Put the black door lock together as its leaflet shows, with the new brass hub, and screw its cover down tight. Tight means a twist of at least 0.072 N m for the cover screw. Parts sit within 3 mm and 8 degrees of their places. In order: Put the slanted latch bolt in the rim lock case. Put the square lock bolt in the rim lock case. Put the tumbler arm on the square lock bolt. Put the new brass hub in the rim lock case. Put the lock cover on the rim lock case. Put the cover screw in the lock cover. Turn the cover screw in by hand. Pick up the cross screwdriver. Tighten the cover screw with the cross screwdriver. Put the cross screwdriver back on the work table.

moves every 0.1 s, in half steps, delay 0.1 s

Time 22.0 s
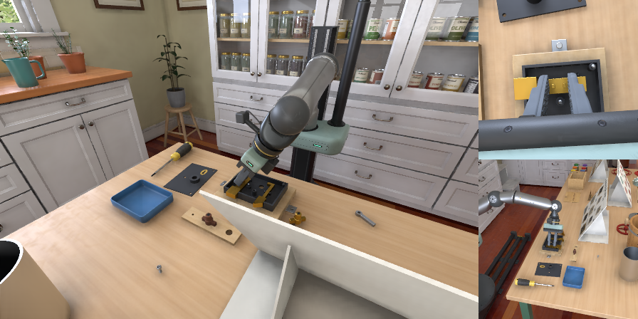C531 R501586371457587526552500585023e566529437

R540460485478510486500
R572472476469514481500
R601486467465516477508
R617494462464518474500
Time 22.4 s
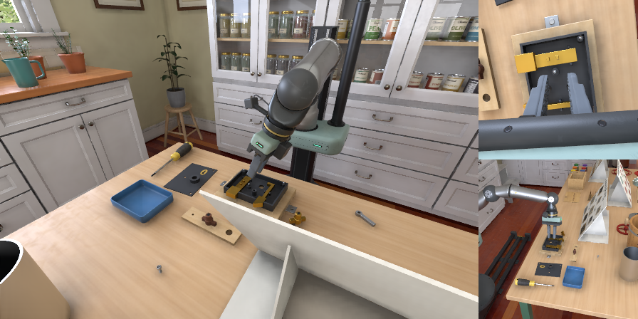C531 R513579367469594512560509579024e568520441

R620500462464518471500
R621500460464518471500
R624500460467518471500
R622500459470518468500
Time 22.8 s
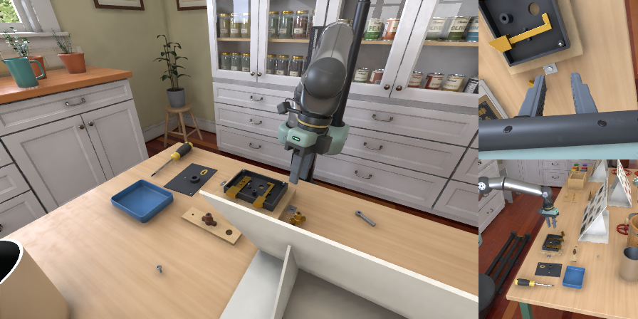C531 R539579358490599488573515567031e576509448

R618500460468520466500
R610510464470520465500
R600522469471518463500
R571536475475514467500
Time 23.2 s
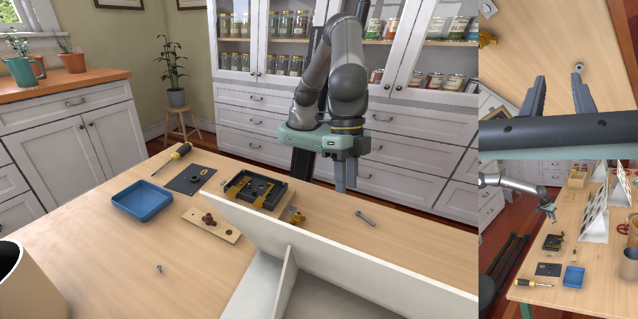C531 R565581350511593466585509552031e581503454

R542544483480512474500
R518544492486508482500
R504534498
R499518499497500497500
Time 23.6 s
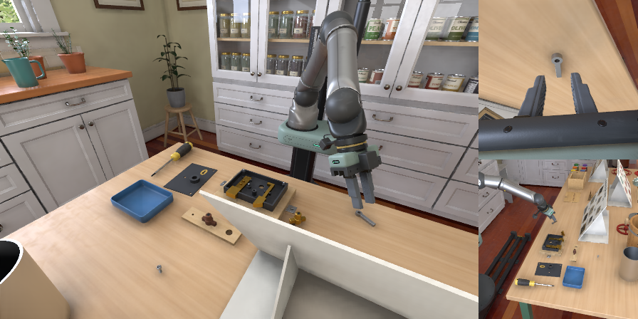C531 R573589347523585453590500544031e578502455

hold
hold
hold
R500512500
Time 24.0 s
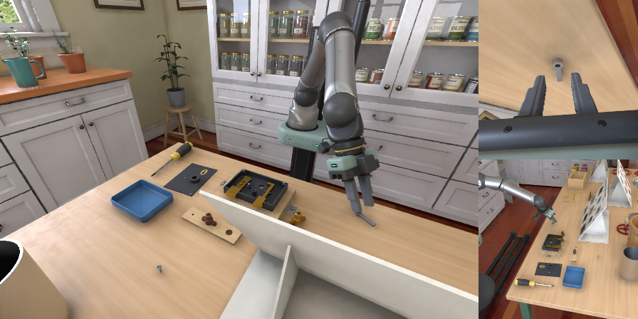C531 R573591347523585452590500544031e577502454

R500522500
R500526500
R500520500
R500510500
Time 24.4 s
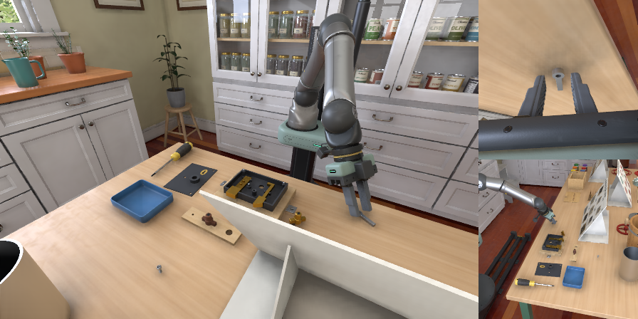C531 R573595347523585453590500544031e577504453

hold
hold
R500500500500500500469
hold
hold
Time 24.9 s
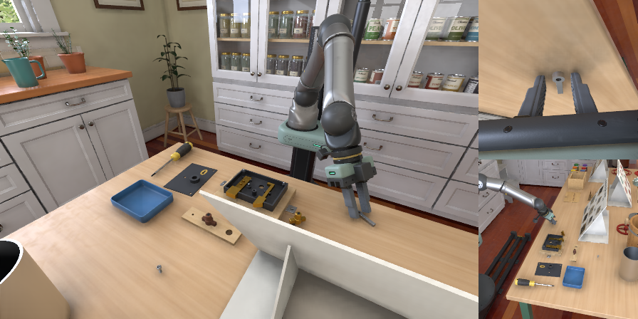C531 R573596347523585452590500544026e576504453

hold
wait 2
R500484500501498501500
R500468500500494506500
R499458501498478517500
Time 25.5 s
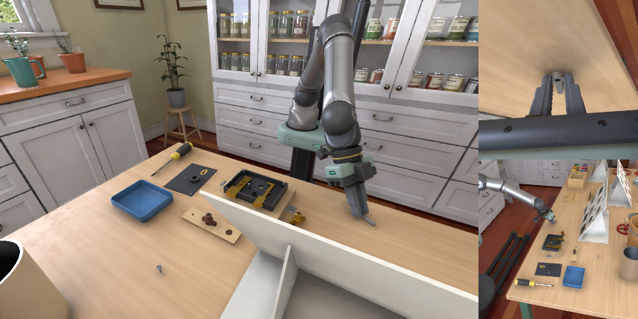C531 R573595347523585453589500545014e577504453

R496460504499462528500
R490460505501452535500
R485460505504446538500
R481464507505442539500
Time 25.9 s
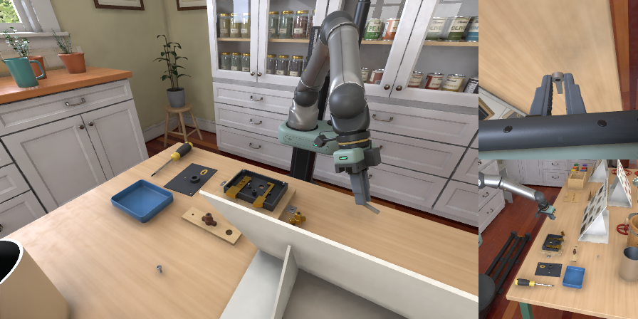C531 R572586347518589458573516566014e579502455

R476470508505440537500
R469474510506440535500
R464478511508442534500
R462484512509440532500
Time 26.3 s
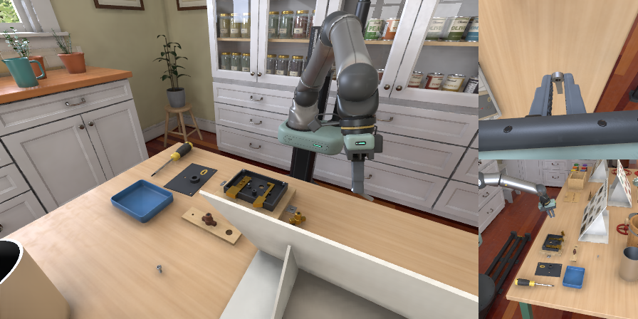C531 R566578349509594468530528591014e578502455

R455490514513438530500
R450494514514438529500
R449496516514440526500
R446498516516438525500
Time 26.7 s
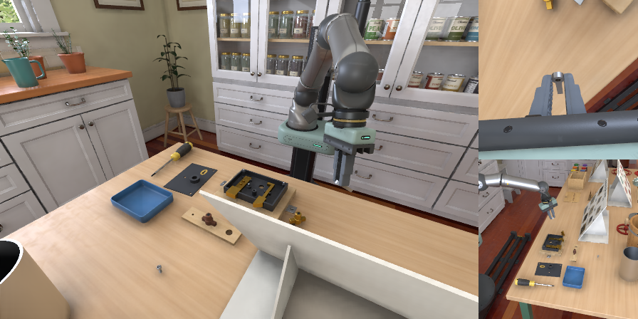C531 R557576352499598478479521596014e575504453

R443500516517438523500
R443502516520438523500
R444500517521436521500
R444500517524436518500
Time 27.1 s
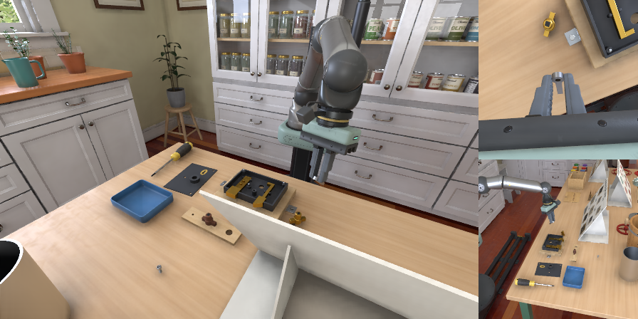C531 R545575356489599488436502576014e571507451

R444498517524438516500
R443500516525438514500
R442500518526438515500
R444500517529438512500
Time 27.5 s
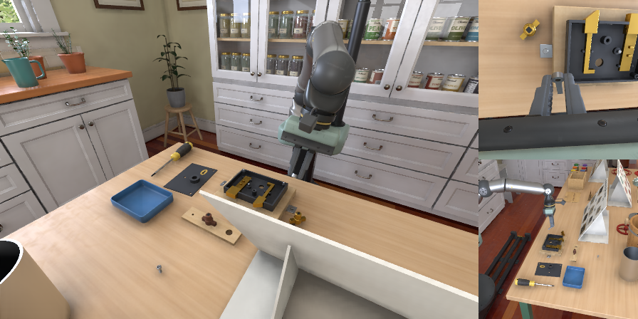C531 R532575360480598499409482536014e566511448

R444500517530438511500
R443502516532440509500
R449502516533440508500
R450506514536440505500
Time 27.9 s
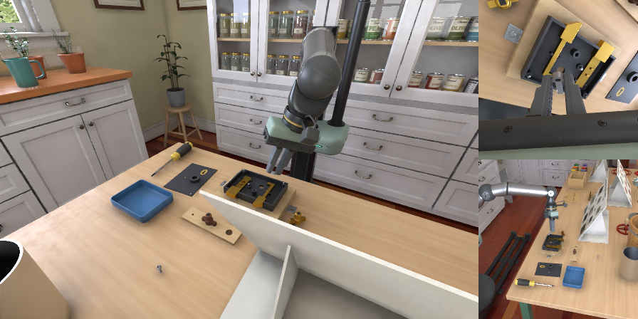C531 R520575364470595509405472486014e561516445

R454508513536440502500
R460514512537442501500
R465518512538444502500
R474524509537448501500
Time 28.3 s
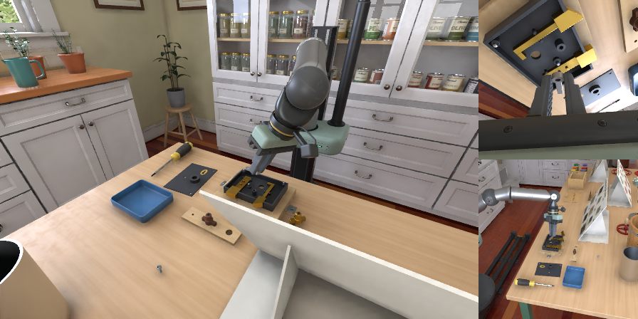C531 R510577367462590519423480439014e558522442

R483528507534454498500
R492530503523470499500
R497528500511486499500
R499516501
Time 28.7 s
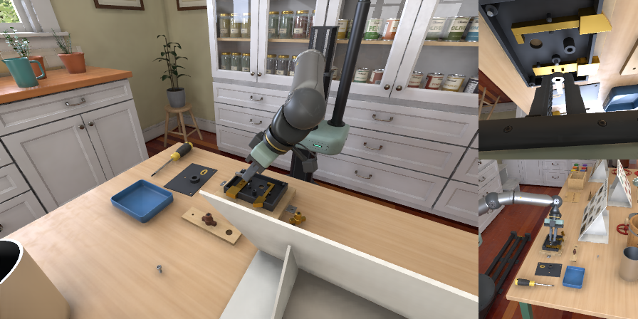C531 R505583369455585527447499415014e557527440

R500506500
hold
hold
hold
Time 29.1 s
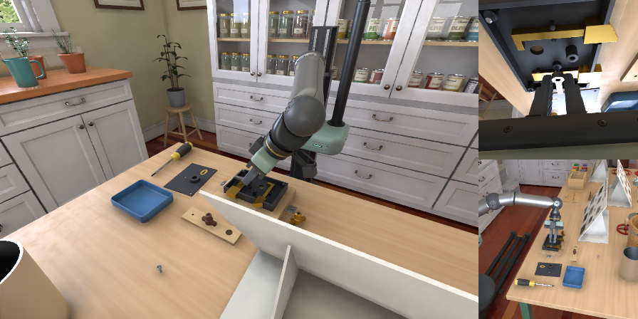C531 R505586369454585527449500414014e557528439

R500504500
R500510500499502499500
R500514500
R500514500
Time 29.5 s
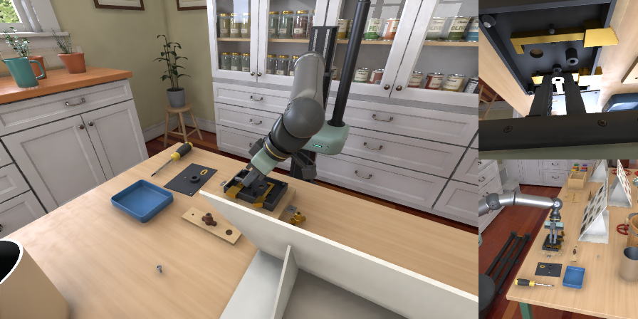C531 R505587369455585527448500414014e557528439

R501508501
hold
R500500500
hold
R500500500500500500510
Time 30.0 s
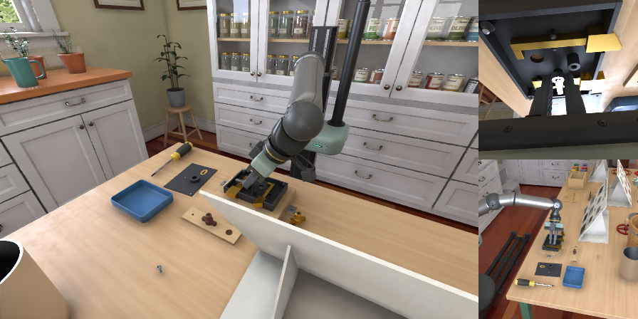C531 R505588369455585527448500414014e557528439

R500500500500500500506
hold
hold
hold
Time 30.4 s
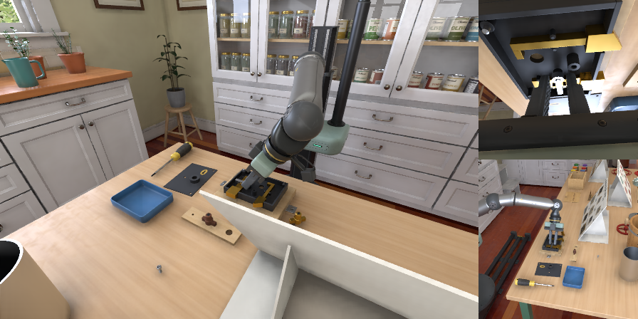C531 R505588369455585527448500414020e557528439

hold
R500484500
R501468499496502499500
R508464491480512496500
R517470481464522492500
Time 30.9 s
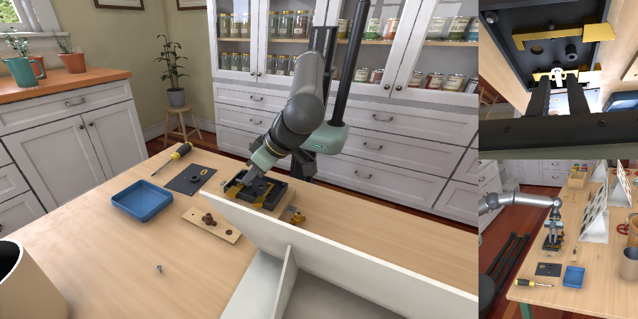C531 R506584368456586525447497415020e557527440

R532480470454530486500
R544488459449534482510
R548494452448536478500
R555496447447538475500
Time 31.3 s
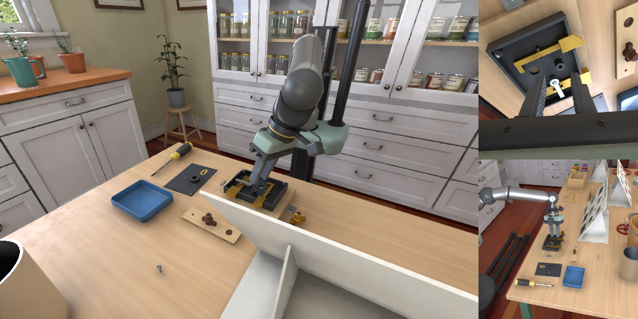C531 R513580361469595501427477435030e556518446

R555498447450540472500
R555500447453538469500
R552502447455536466500
R551506452455536463500
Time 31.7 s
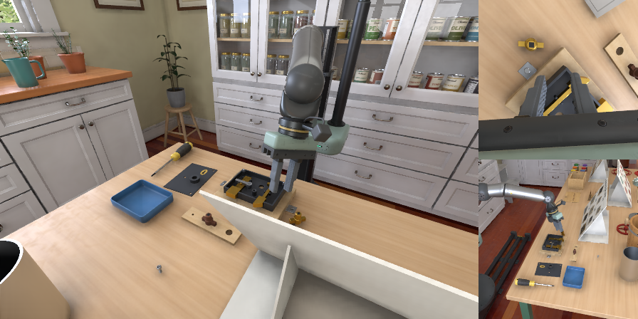C531 R525580349486595472408477469030e556511451

R541510459461534463500
R529514470468528466500
R516520482479516479500
R507522495490506491500
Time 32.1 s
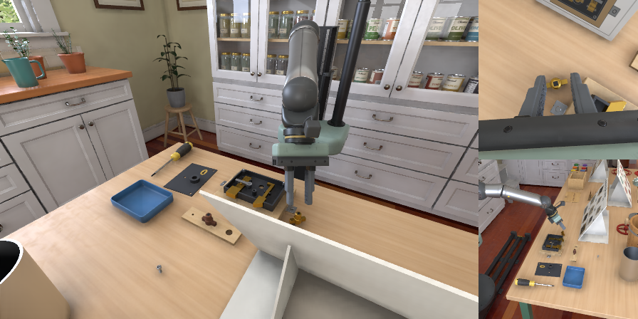C531 R533582341500586449400497495030e554507455

R501516499496502496500
hold
hold
hold
